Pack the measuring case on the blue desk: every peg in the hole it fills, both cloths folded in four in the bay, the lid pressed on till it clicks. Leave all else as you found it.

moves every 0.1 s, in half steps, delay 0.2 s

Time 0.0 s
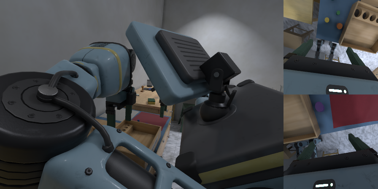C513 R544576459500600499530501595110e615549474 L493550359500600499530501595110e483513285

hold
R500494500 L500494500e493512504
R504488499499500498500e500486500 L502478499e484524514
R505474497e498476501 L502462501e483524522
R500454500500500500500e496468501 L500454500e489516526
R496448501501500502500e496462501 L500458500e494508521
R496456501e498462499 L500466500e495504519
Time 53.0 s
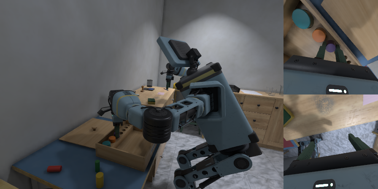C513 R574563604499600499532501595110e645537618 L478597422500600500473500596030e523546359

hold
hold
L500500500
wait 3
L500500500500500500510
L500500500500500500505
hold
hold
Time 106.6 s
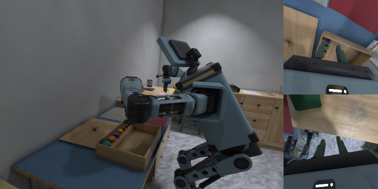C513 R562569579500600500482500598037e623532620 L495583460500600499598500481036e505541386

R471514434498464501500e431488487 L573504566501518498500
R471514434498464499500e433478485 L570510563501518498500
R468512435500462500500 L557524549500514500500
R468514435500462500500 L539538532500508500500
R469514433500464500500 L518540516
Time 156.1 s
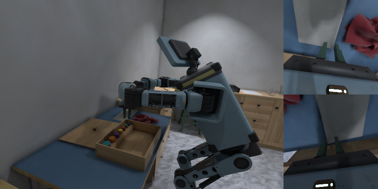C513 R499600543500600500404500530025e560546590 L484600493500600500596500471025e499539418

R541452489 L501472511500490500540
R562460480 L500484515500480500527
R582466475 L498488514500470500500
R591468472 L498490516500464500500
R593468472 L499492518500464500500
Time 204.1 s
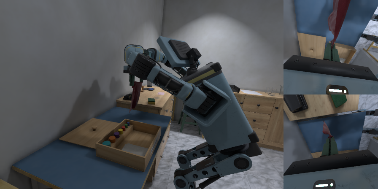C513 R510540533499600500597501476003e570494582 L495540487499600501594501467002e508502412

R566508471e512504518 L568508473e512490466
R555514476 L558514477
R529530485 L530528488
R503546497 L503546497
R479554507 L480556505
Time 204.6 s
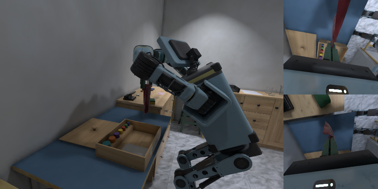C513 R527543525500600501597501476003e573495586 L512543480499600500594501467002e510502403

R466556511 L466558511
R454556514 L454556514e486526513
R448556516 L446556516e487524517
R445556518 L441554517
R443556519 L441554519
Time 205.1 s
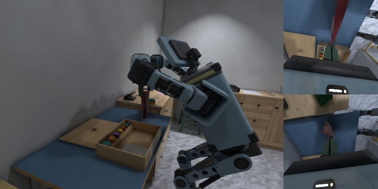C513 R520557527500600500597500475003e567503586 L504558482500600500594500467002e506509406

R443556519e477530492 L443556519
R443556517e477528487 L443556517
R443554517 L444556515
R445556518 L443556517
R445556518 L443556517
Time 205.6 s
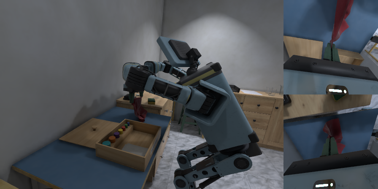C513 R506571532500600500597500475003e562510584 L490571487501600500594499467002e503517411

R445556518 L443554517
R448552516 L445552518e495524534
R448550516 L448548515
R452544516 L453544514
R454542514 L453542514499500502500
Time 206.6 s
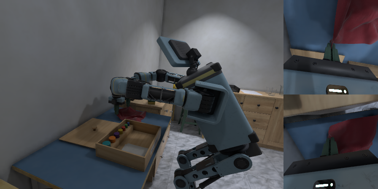C513 R477598542500600500597500475003e547532569 L462599497501600500594499467002e500536432

R475524508500498500527 L473522507499500502528
R486508504 L484508504
R493498502 L493498504
R493488502 L495488503
R493482502 L495482503
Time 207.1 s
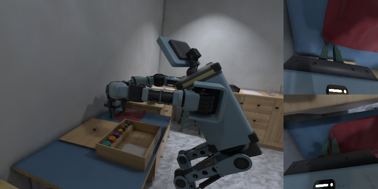C513 R470605544500600500597500476017e544538562 L455605499500600500594499467023e502540439

R491474502 L491474502
R491466502 L491466502
R493454502 L495454503
R498448501 L498448501e503468505
R500454500 L499454502
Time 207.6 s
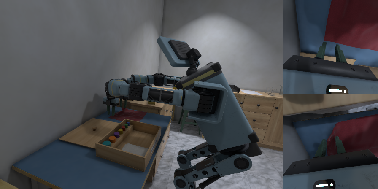C513 R468599545500600500597500476030e543536560 L453599500500600500594500467030e503538441

R500466500 L500466500
R500482500 L500482500
hold
hold
hold
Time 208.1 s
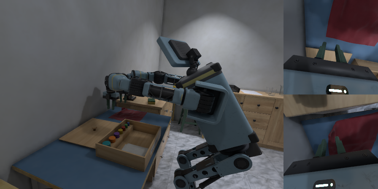C513 R468588545500600500597500476030e544531559 L452589500500600500594500467030e503532442

hold
R510502501500502500506e509488519 L513502499500498500506
R526504503 L528504497
R548504507500502500500 L549504495502498501500
R564506508500504500500 L566506494502496501500
R576506509500504500500 L579506491501496498500e493484444
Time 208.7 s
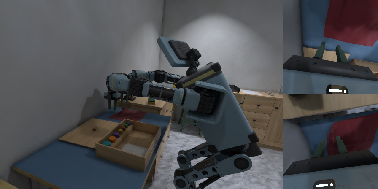C513 R473589546500600500597500475036e547528568 L458590499500600500595500468036e501531435

R581508508500504500500 L583508492501496498500
R569508507 L571508493
R547506503498502499500e524486534 L547506495501498498500
R523502500 L523502498
hold
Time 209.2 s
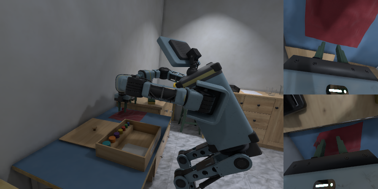C513 R491591547499600500596501472036e557523585 L476592497500600501596501471036e500528423

R500500500501500498500
R500500500
hold
hold
R498510499 L500510500
R497522497 L501522498500498500500
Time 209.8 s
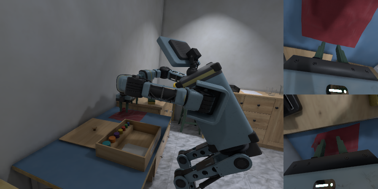C513 R492591547500600500596500471036e558523585 L477592497500600500596500471036e500528423

R495542495500498500500 L501540498
R494554492500496500500 L501554498500498500500
R496552493 L501554498500498500500e498518506
R497540495 L501542498e499512504
R499528498 L500528500499498502500e499512504
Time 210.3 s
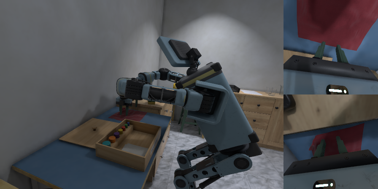C513 R491601546500600500596500473036e555529584 L478601496500600500596500473036e500533424

R501524498 L502524499
R498516499 L500514500500500500500
R500516500 L500516500
R500510500500498500500
hold
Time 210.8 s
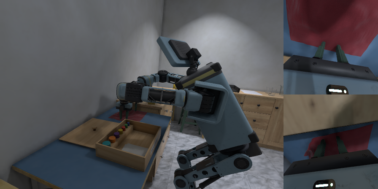C513 R491607545500600500596500473036e555532583 L478607496500600500596500474036e499536424

R500506500500500500500
hold
hold
R500508500500500500490 L500508500500500500490
R500508500500500500490 L500510500500500500490
R500508500500500500490 L500508500500500500490
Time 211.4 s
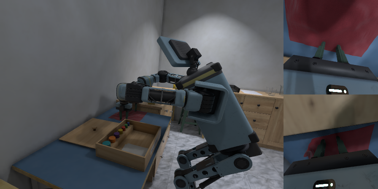C513 R491607545500600500596500474029e555532583 L478608496500600500596500473029e499536424

R500506500500500500490 L498508499500500500490
R500506500500500500490 L498508499500500500490
R499508502500500500492 L498510499500500500492
R499508502500500500495 L500510500500500500493
hold
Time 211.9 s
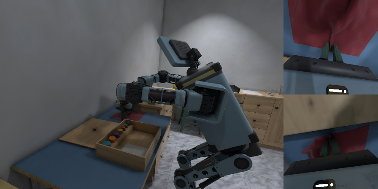C513 R491607545500600500596501474007e555532583 L478608496500600500596500474008e499536424

L500510500500500500495
hold
hold
R499494502 L501496498
R499478502 L500480500
R498454501e504472501 L498454501
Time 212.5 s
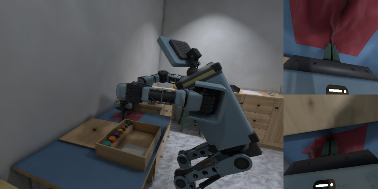C513 R491607545499600500596501474003e555532583 L478608496500600500596500474002e499536425

R496432499e504462499 L498432501
R491412502e505458495 L492412500
R487402503e505454491 L487402503e506448502
R489412503e503460488 L489412503e505456505
R494428500e503468490 L495428503e505466504
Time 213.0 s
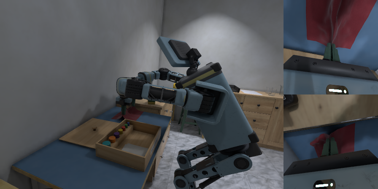C513 R490591546499600500596501474003e556522583 L476592496500600500596500474002e500527424

R511468499e508482502 L511466499e502482494
R524502494 L526502495e501496482
R540532490 L538532490e499506475
R545548488 L544548490
R551556489 L549556487501500498500
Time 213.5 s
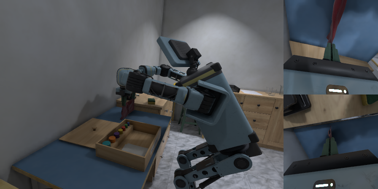C513 R492580545499600500596501474003e559518584 L479581496500600500596500474002e501523421

R549550489 L551552489
R551552487 L553552488
R551550487 L553550488
R551544487 L549544487e499508487
R549536487 L549538489e500504492
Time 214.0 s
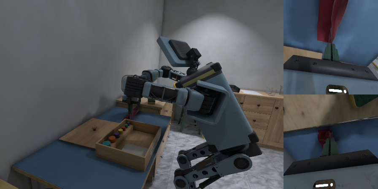C513 R506595541500600501596501474003e562522591 L492595492500600500596500473002e500529416

R547532488 L547530488e500508494
R546528490 L547528488
R540522490 L538522490
R529514492 L529516494
R516508496e502496501 L516508496
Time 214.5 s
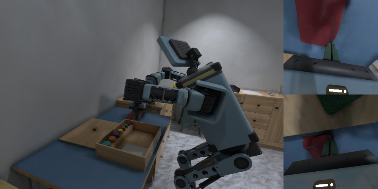C513 R517603538500600501596500473003e564524594 L504604489500600500596500473002e500530414

hold
hold
L500500500
hold
R500500500500500500522 L500500500500500500523
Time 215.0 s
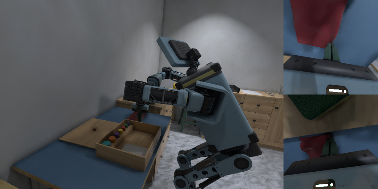C513 R521605537500600501596500474003e565524594 L508606488500600500596500473002e500531413

R500498500 L500498500
R500494500 L500492500
R500488500 L500486500
R500482500 L500478500
R500466500 L499462502
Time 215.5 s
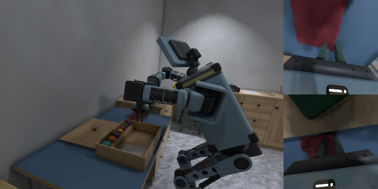C513 R521604537500600501596500474025e565524594 L508605488500600500596500474025e500531413

R499450502e506490502 L499448504500500500540e504468499
R502438507e517470507 L500456506500494500540
R506434516e524458509 L499472510500488500540
R509424527 L499486512500480500534
R513416537 L498488514500472500500
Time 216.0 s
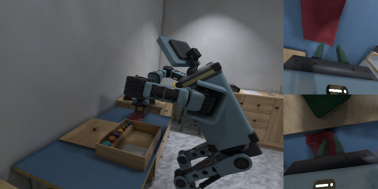C513 R521592538500600501596501474025e569517596 L508595489500600500597500476054e501525414

R517418542 L500492516500466500500
R522426541501500498540 L498492520500464500500
R519446535501498498540 L498494522500462500500e502488523
R516464525500494500540 L498494522500462500500
R515474519500484500540e524490511 L498494522500464500500
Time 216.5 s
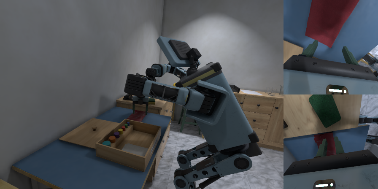C513 R526571548500600500597500474036e581510602 L507592493500600500600500504080e501523418

R518476517501474498540e523494513 L498494522501464498500
R521478521501468498528e525500515 L498494522501464498500
R522478525500466500500e526512520 L498496520500462500500
R523478523500468500500e526520524 L498496522500462500500
R521482521500472500500e522518519 L498494522500464500500
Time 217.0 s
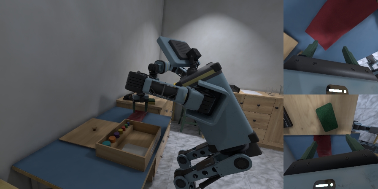C513 R531565553500600500600500494100e588510606 L507590499500600500592500538080e501522424

R517488515501480498500 L496494522500464500500
R510492509501488498500 L498494522500464500500
R505496504 L498494522500464500500
L498496520500462500500
L498496520502462501500
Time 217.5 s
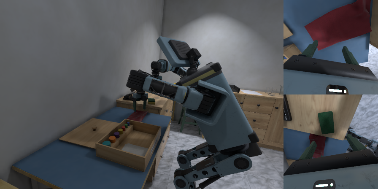C513 R535561557500600500599500513100e592513609 L507589505500600500576500565080e502521429

L498494522502464501500e505490518
L498494522500464500500e507488521
L498494522500464500500e506492522
L498496520500466500500e505498520
L497496518500470500500e505496518
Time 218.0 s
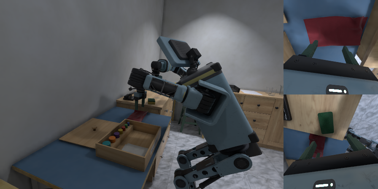C513 R536561557500600500599500514100e592512609 L506588510500600500549500587080e504519435

L499498512500478500500e504494514
L500498508500486500500
hold
L499500502
hold
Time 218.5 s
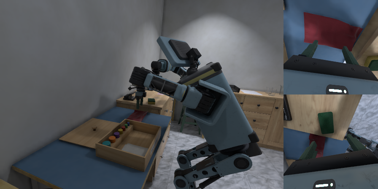C513 R536561557500600500599500514100e592512609 L506587515500600500526500596080e505518439

hold
hold
L496512499
L493528502
L486550504
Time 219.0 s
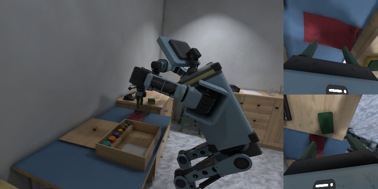C513 R536561557500600500599500514100e592512609 L506587515500600500527500596080e505518439

L482566505
L482568503
L487558503e497530510
L493542502e499520510
L498528501e499512502
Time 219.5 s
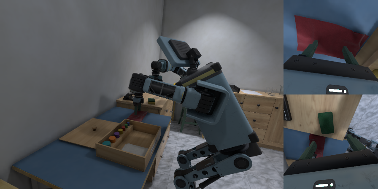C513 R536561557500600500599500514100e592512609 L502603516500600500527500596080e504528442

L498520499
L498516499
L500510500
hold
hold
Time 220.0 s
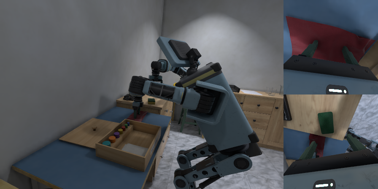C513 R536561557500600500599500514100e592513609 L502608516500600500526500596080e503530443

L500506500
L500508500500500500490
L500508500500500500490
L500510500500500500490
L500508500501500498490
L500508500501500498490
L500508500500500500490
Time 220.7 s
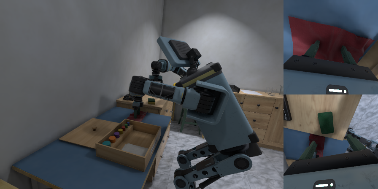C513 R536561557500600500599500514100e592513609 L502608516500600500526500596062e504530443

L500510500502500501490
L500508500502500501490
L501508498500500500490
L500508500500500500490
L500510500501500498490
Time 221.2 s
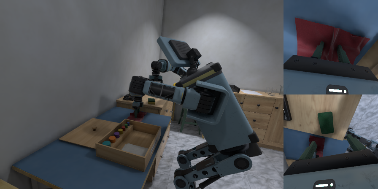C513 R536561557500600500599500514100e592513609 L501608516500600500526500596040e503530443

L500508500501500498490
L501508498500500500490
L500508500500500500490
L500510500500500500490
L500510500500500500493
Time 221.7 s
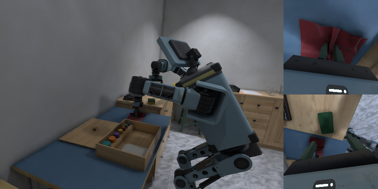C513 R536561557500600500599500514100e592513609 L501608516500600500527500596015e503530443

L501510498500500500494
hold
hold
hold
L501500498500500500490
L501488498
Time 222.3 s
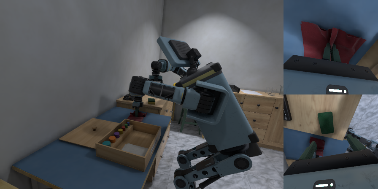C513 R536561557500600500599500514100e592513609 L501608516500600500527500596005e503530442

L500468500
L502448501
L502436501e505464497
L500432500498504499500e507458496
L500422500498506499500e508458494
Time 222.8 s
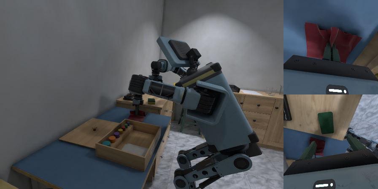C513 R536561557500600500599500514100e592512609 L502600516500600500527500596004e504525441

L500414500501506498500e508458492
L500416500500506500500
L500428500500506500500
L500450500500506500500
L498470499
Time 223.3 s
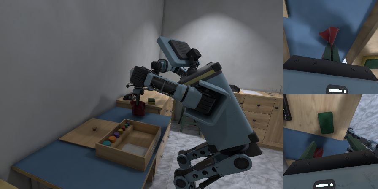C513 R536561557500600500599500514100e592512609 L502579516500600500531500595004e506515439

L500486500
hold
hold
hold
hold
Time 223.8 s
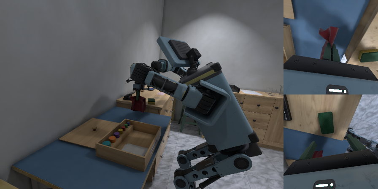C513 R536561557500600500599500514100e592512609 L502573516500600500533500594004e506513439

hold
hold
hold
hold
hold
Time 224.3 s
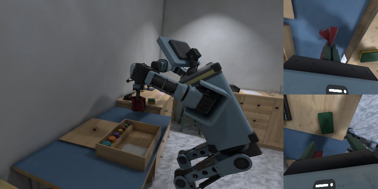C513 R536561557500600500599500514100e592512609 L502573516500600500533500594004e506513439

hold
hold
hold
hold
hold
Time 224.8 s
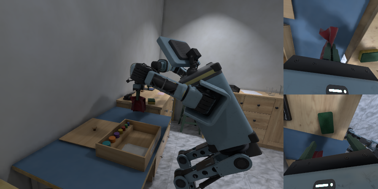C513 R536561557500600500599500514100e592512609 L502573516500600500533500594004e506513439

hold
hold
hold
hold
L500488500
L501474498
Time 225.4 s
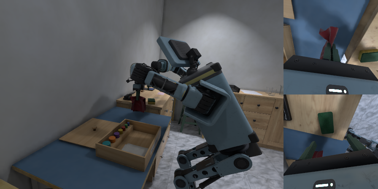C513 R536561557500600500599500514100e592512609 L502573516500600500533500594004e506513439

L501454490
L502444478e506470477
R500500500 L503452451e503468453
L506472427e497478429
L505488408e496488412
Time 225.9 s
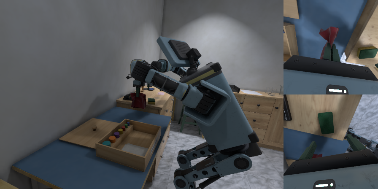C513 R536561557500600500599500514100e592512609 L502563513500600500533500594004e507507434

L507496400e498496402
L508498396e501504399
L508500396e508506398
L508500396e517504397
L509500394
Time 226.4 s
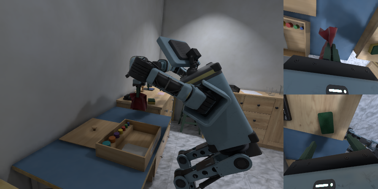C513 R536561557500600500599500514100e592513609 L503560490499600501533500594004e506506413

L507500394
L506500396
L508500396e532538407
L508500396
L506500396
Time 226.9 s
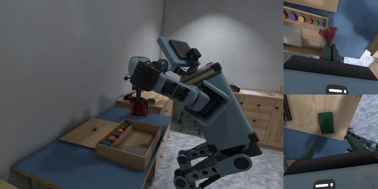C513 R536561557500600500599500514100e592513609 L504560459499600501533499594004e514513380

L506500396
L508500396
L508500398
L506500404
L505500414
